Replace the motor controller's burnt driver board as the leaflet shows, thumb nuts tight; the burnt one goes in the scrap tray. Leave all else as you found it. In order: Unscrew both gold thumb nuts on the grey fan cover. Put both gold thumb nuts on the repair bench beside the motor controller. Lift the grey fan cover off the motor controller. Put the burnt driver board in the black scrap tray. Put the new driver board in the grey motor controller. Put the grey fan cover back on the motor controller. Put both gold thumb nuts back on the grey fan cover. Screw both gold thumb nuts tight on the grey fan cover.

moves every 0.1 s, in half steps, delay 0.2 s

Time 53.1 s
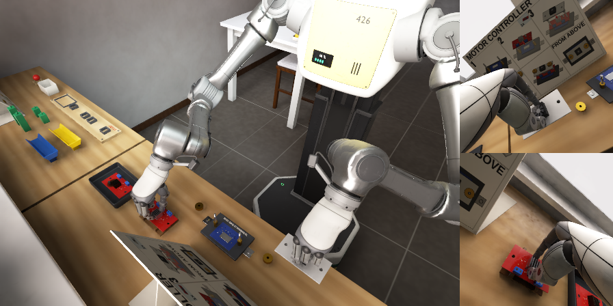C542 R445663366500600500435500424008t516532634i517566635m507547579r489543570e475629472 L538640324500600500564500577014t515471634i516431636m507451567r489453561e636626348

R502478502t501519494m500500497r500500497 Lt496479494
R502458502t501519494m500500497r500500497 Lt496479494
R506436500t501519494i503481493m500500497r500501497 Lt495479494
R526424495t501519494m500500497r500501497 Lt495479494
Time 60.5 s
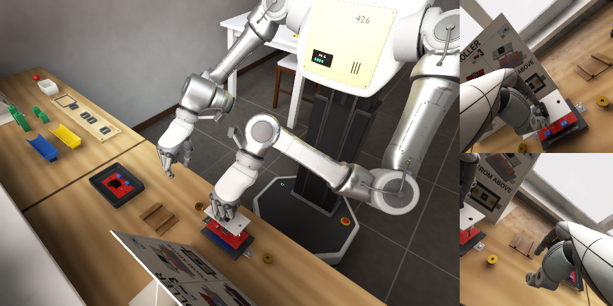C542 R460643390499600497435497424024t514523634i516579635m507547580r489543571e474632490 L496644353500600498564501577014t515472634i516431636m507451567r489453561e593627359

Lt493479494
R504498500 L504498498t493479494
Lt493478493
R504498500 Lt493478493
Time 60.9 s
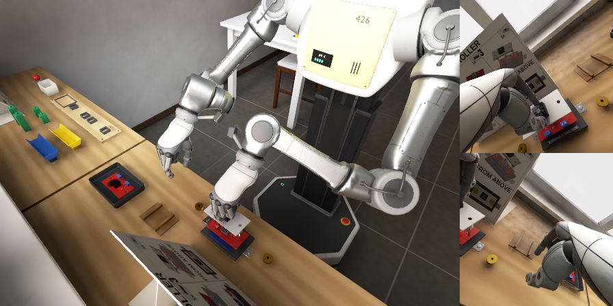C542 R460643390499600497435497424024t514523634i516579635m507547580r489543571e474632490 L496644353500600498564501577014t515472634i516431636m507451567r489453561e593627359

L504498500t493478493
Lt493478493
Lt493479493
L502504500t493479494
L502508500t493479494
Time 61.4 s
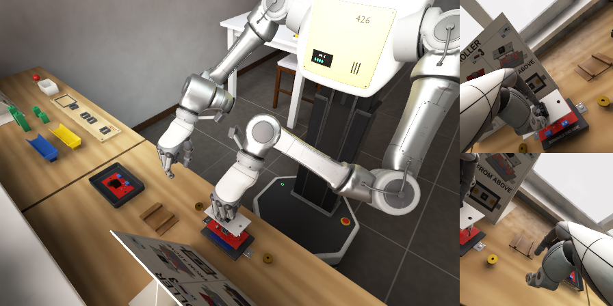C542 R460643390499600497435497424024t514523634i516579635m507547580r489543571e474632490 L496644353500600499564501577014t515472634i516431636m507451567r489453561e594627359

L502510500500498502500t493478493
L502508500t493478493
Lt493478493
Lt493478493
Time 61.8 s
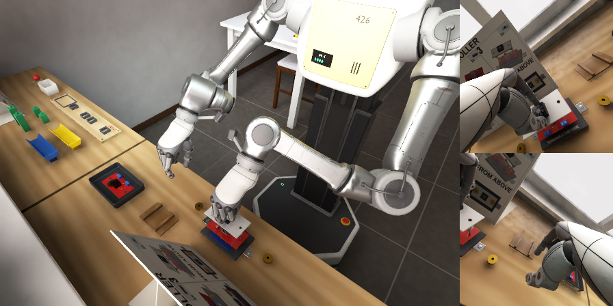C542 R460643390499600497435497424024t514523634i516579635m507547580r489543571e474632490 L496646353499600499563502577014t515472634i516431636m507451567r489453561e594628360

Lt493478493
Lt493479494
L502500500t493479494
L502508500t493478493
L502520500t493478493
L502528502t493478493
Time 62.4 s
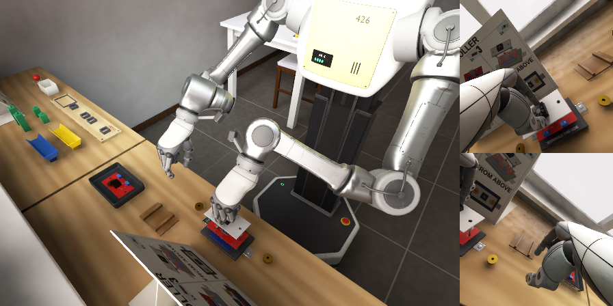C542 R460643390499600497435497424024t514523634i516579635m507547580r489543571e474632490 L496647353499600499563502577014t515472634i516431636m507451567r489453561e595629360

L502530502t493478493
L504524502t493478493
L504516500t493479494
Lt493479494
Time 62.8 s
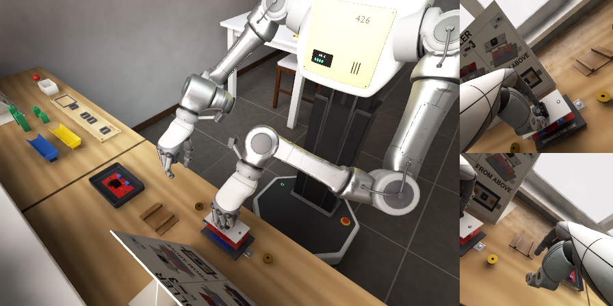C542 R460643390499600497435497424024t514523634i516579635m507547580r489543571e474632490 L496653353499600499563502577014t515472634i516431636m507451567r489453561e596630361

L502500500t493478493
Lt493478493
Lt493478493
Lt494484496i503516495
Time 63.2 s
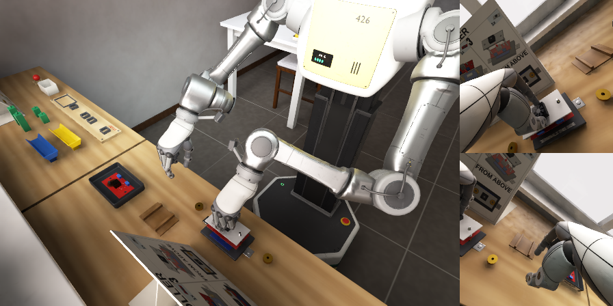C542 R460643390499600497435497424024t514523634i516579635m507547580r489543571e474632490 L496654353499600499563502577014t515472634i516431636m507451567r489453561e597631362

Lt498495499i501506499
Lt500501500i499500500
Li499499500
hold
Lt500501500i500499500
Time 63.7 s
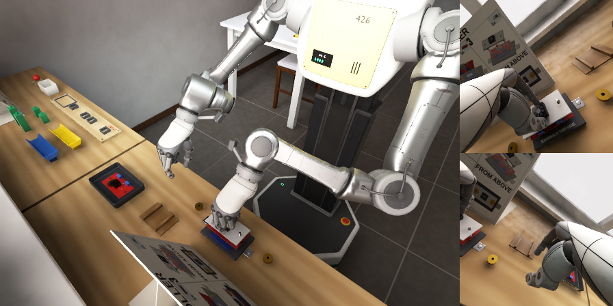C542 R460643390499600497435497424024t514523634i516579635m507547580r489543571e474632490 L496654353499600499563502577017t515473634i516430636m507451567r489453561e597631362

Lt499503500i500497500
Lt499507500i500491499m500501503r500501503
Lt499505500i500492499m500501505r500502506
Lt500502500i500495500m500500506r500503507
R504498500 L502496502t500499500i500499500m500500507r500501506
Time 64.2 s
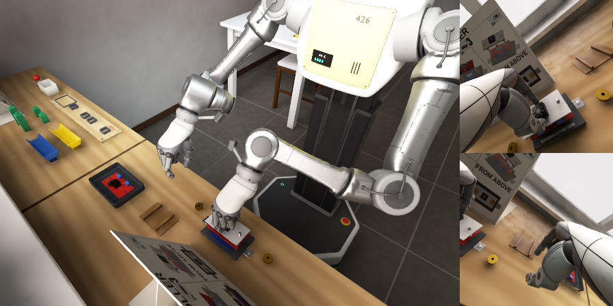C542 R460643390499600497435497424024t514523634i516579635m507547580r489543571e474632490 L496654353499600499563502577022t514477634i516425636m507452568r489454561e597631362

R510502493498500496500 L502482502t500498500m500500506r500501504
R517506487493500490500 L506466498m500501505r500500503e495486486
R531514474487500483500 L525456485504500506500m500501503
R540520464483498477500 L550460469511502511500m500500502
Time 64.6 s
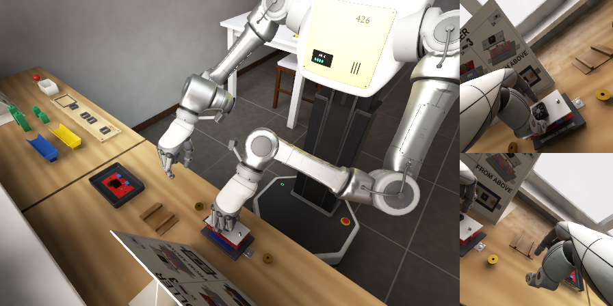C542 R461643389500600497435497424024t514523634i516579635m507547580r489543571e475632490 L496653353499600499563502577025t514478634i516421635m507452577r489456569e596631362

R546526458479498473500 L580476452519502519500
R544532462478498471500 L595494441523502525500
R536550470483498477500 L597510441525500527500e636522495
R527564479489500487500 L585522447525500527500
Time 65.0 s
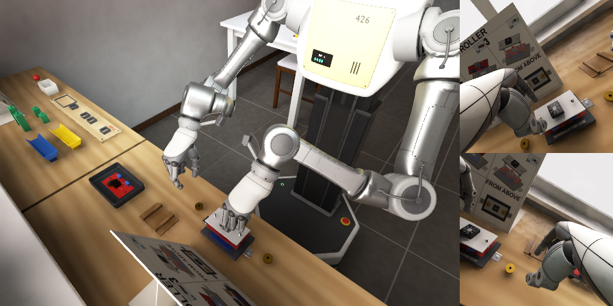C542 R468648382515598486435499424024t514523634i516579635m507547580r489543571e481637488 L504646347491599505564501577024t514477634i516421635m507453580r489456571e607631357

R515560487 L564548461517500519500
R506544498 L545572472
R500524502498500500500 L523570487502500502500
L508550498
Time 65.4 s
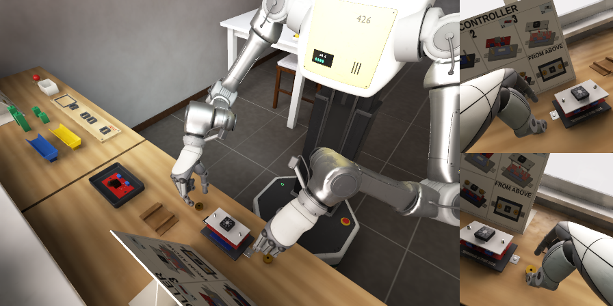C542 R474659377526594479436501424024t514523634i516579635m507547580r489543572e488642489 L521651337475594521564500577025t514477634i516421635m507453580r489456571e632636359

L500524502
hold
hold
hold
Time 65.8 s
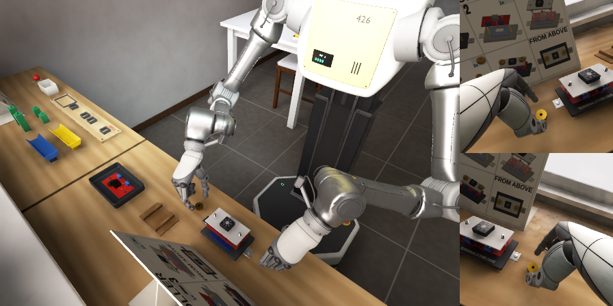C542 R474662376526594478436500424024t514523634i516579635m507547580r489543571e490643490 L523662335474594522564500577025t514477634i516421635m507453580r489456571e637638363

hold
hold
R500498502 L500498504
hold
L500498502
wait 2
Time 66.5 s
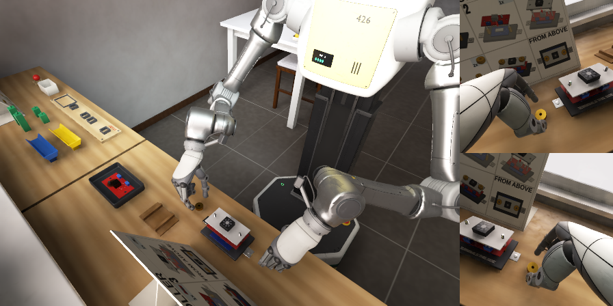C542 R474662377526594478436500424024t514523634i516579635m507547580r489543571e490643490 L523662335474594522564500577025t514477634i516421635m507453580r489456571e637638363

R500510502 L500510502
R498522502 L502522502
R500528502e500502506 L502528502
R502524502 L500524502
R500514502 L500514502
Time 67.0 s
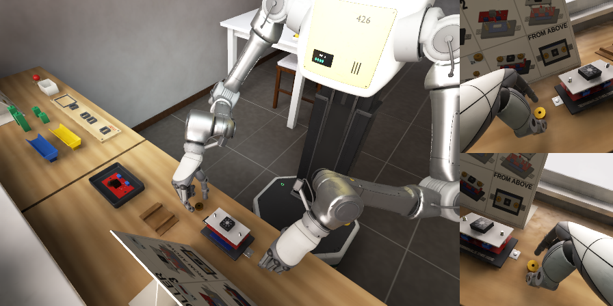C542 R474665377526594478436500424024t514523634i516579635m507547580r489543571e490644491 L523665335474594522564499577025t514477634i516421635m507453580r489456571e637639364

R500504502
hold
R502498502
Rt500501500i500498500 Lt500499500i500501500
Rt501505500i500495500 Lt501495500i500505500
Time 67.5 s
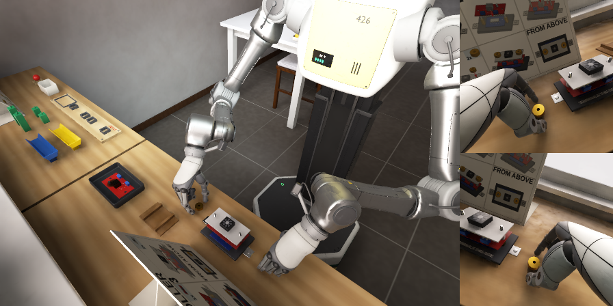C542 R474668377526594478436500424024t514523634i516579635m507547580r489543571e491644492 L523668336474594522564500577025t514477634i516421635m507453580r489456571e637640365

Rt501508500i500492500 Lt501492500i500508500
Rt502510500i500490500 Lt501490500i500510500
Rt502510500i501489500 Lt502490500i501511500
Rt501509500 Lt501491500i501511500
Rt500502499i500496498m500500499r500500499 Lt500498499i501503499
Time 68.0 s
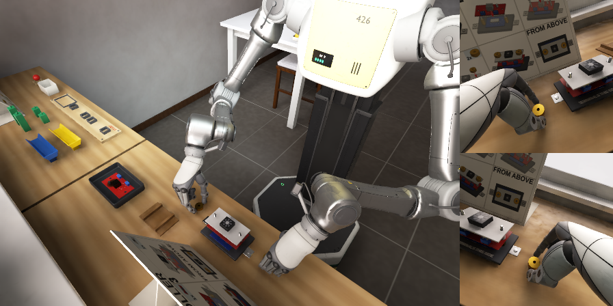C542 R474668377526594478436500424013t515530634i516572636m507547580r489543571e491644492 L523668336474594522564500577013t515470634i516428635m507453580r489456571e637640365

Rt500507497i501491496m500500497r500500497 Lt500493497i501508497m500500497r500500497
Rt501512495i502486495m500500496 Lt501488495i502512495
Rt501513496i502489497r500500497 Lt501487496m500500496r500500497
R502494502t501514496i502488496m500500497r500500497 L502496502t501485496i502513496m500500497r500500497
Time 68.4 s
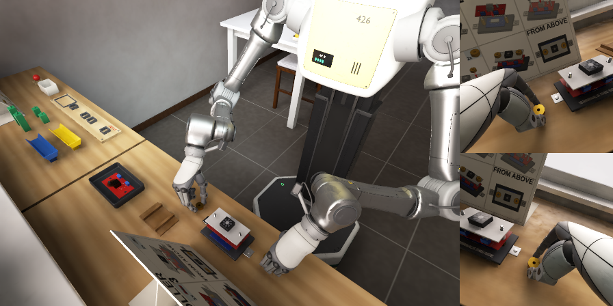C542 R474668377526594478436500424010t515532634i517568635m507547579r489543570e491644492 L523668336474594522564500577009t516468634i517432636m507452579r489456570e637640365

R502482502t501513496m500500497r500500497 L502482502t501486496m500500497r500500497
R500462500t501513496m500500497r500500497 L500462502t501486496m500500497r500500497
R500432500t501513497m500500497r500501497 L498432502t501486496m500500497r500499497
R506410494t501513497m500500497r500501497 L494410504t501486496m500500497r500499497
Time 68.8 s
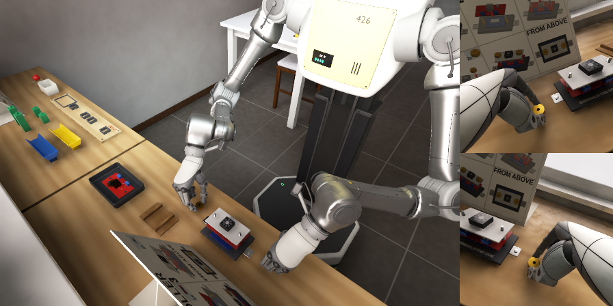C542 R474667377526594478436500424009t516533634i517568635m507547575r490543566e490644492 L523667336474594522564500577008t516467634i517432635m507452575r489456566e637640365

R525412473t501513497m500500497r500501497 L471412518t501486497m500500497r500499497e454476464
R545432450t501513496m500500497 L444432533t501486497m500500497e429482476
R557464433t501513496i501488497m500501497r500501498 L422464544t501487496i502514496m500500497r500499498e414492495
R557492433t501513496r500502499 L420492544t501486496m500499498e418500508
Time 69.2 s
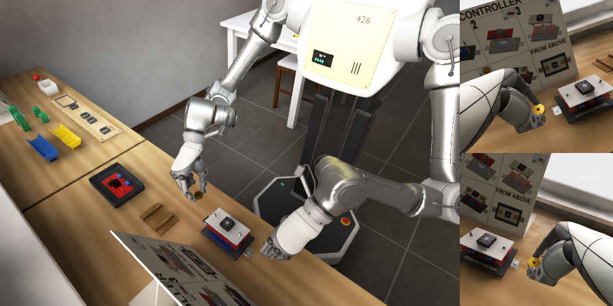C542 R476652375526594478435500424009t516533634i517568635m507547571r489544562e486641486 L521652337473594522564500577008t516467634i517432635m507452571r489455562e633636359

R542512452t501513496 L444512533t501487496r500499499
R525520477t501512497i502486496 L473520519t501487496
R512516493t501512497 L493514510t501487496r500499500
Rt501512497 Lt501487496
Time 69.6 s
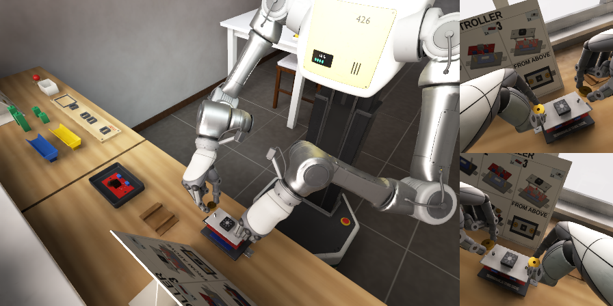C542 R486649362526594478436500424009t516533634i516568635m507548568r489546561e490640472 L506649345474594522564499577009t516466634i517432635m507451568r489454560e618636360

Rt501513496i502487496 Lt501487496
Rt501513496 L502500500t501487496
Rt501513496
Rt501513496
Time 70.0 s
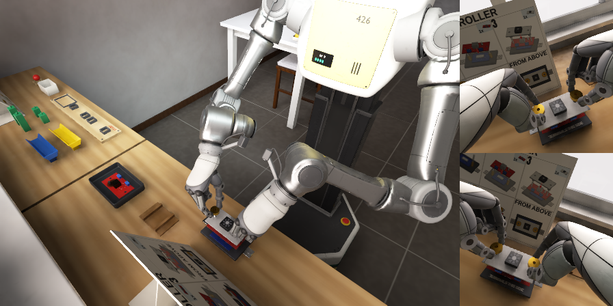C542 R487651361526594478436500424009t516533634i516568635m507548568r489546561e491641472 L505651346474594522564500577009t516467634i517432635m507451568r489453560e617637361

R502500502t501513496 L502500502
R502502502t501513496 L502504502
R502506502t501513496 L500506502
R500506502t501513496 L500506502
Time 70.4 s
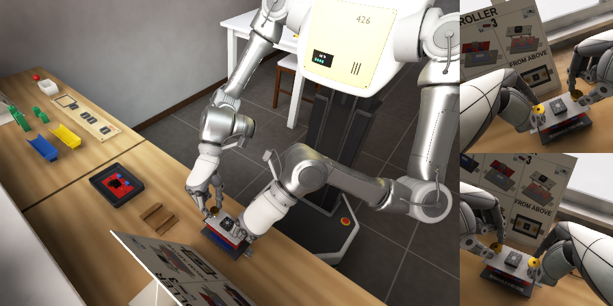C542 R487651361526594478436500424009t516533634i516568635m507548568r489546561e491641472 L505651346474594522564500577009t516467634i517432635m507451568r489453560e617637361

R500504502t501513496 L500504502
Rt501513497
Rt501513497
R502498500t501513496
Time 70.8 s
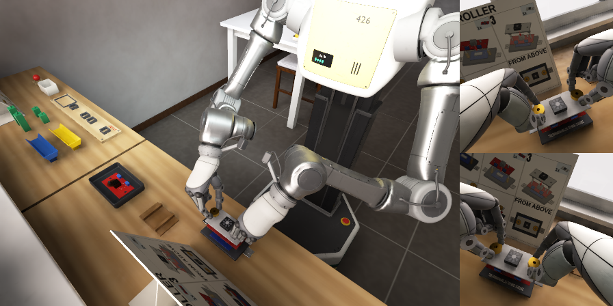C542 R487653361526594478436500424009t516533634i516568635m507548568r489546561e491641472 L505653346474594522564500577009t516467634i517432635m507451568r489453560e617637362

Rt501513496
R502500502t501513496 L502500502
R502502502t500513496 L502502502
R502504502t500513496 L502504502
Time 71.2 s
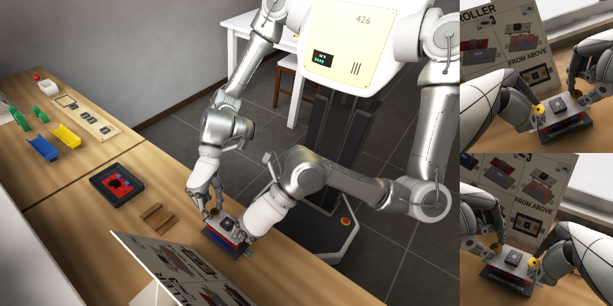C542 R487653360526594478436500424009t516533634i516568635m507548568r489546561e492641472 L505653346474594522564500577009t516467634i517432635m507451568r489453560e617637362

Rt500513496
Rt500513496
Rt500513496
Rt500512496
Rt500506498i501493498 Lt501493498i501507498
Rt500500501i500499500 Lt500501500i500501500
Rt500499500i500501500 Li500499500
hold
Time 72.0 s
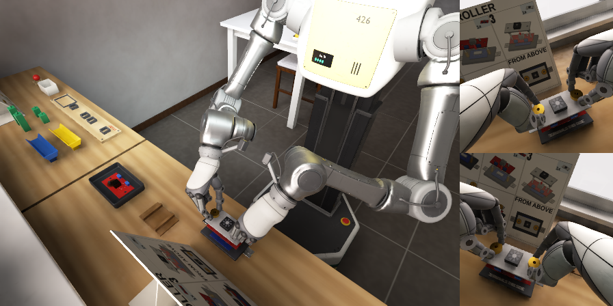C542 R487653360526594478436500424010t516532634i516569635m507548568r489546561e492642473 L505653346474594522564500577010t516467634i517431636m507451568r489453560e618637362

Rt500499500i500501500 Lt500501500i500499500
Rt500499500
R500498502t499497500i500504500 Lt499505500i500496500
Ri500503500 Lt499504500
Ri500503500m500500502r500499503 Lm500501502r500501502
Rt500499500m500499506r500499506 Lm500501506r500502506
R508498496t500499500m500500506r500499506 L508496496m500500506r500503507
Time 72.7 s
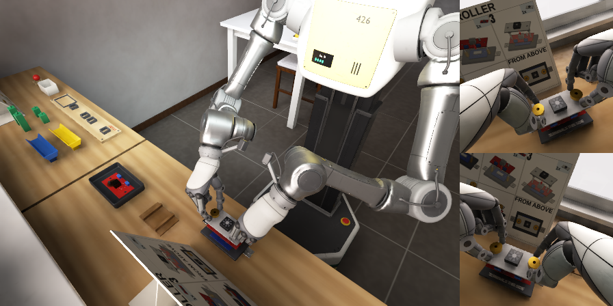C542 R487654361526594478436500424016t515529634i516573636m507548568r489546561e492642473 L505654346474594522564500577017t515472634i517426636m507451568r489453560e618638362

R521496485m500500505r500499506 L519496485m499500507r500502507
R531496488m500501504r500498505 L529496488t500501500m499501505r500501505
R530496506m500500502 L530498506m500501504
R510498530m500500502 L510498532m500500502
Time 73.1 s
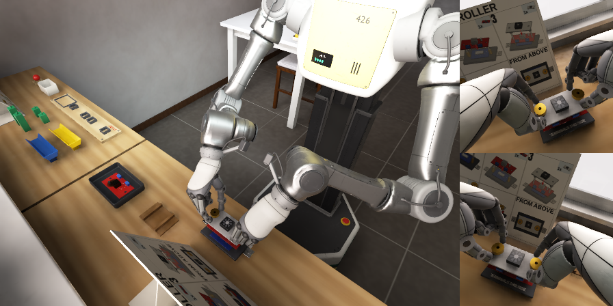C542 R489653359526594478436500424017t515528634i516575636m507548574r490545568e493642471 L506653344474594522564500577017t515472634i517425636m507452575r489456568e619637362

R472498548m500500502 L472498548m500500502r500500501
R448500531m500500502 L446498531
R436500493t500499500i499493498m500499503 L438500495i502508499m500500501
R468498462i500491498m500500502e478476461 L468498462i501508499
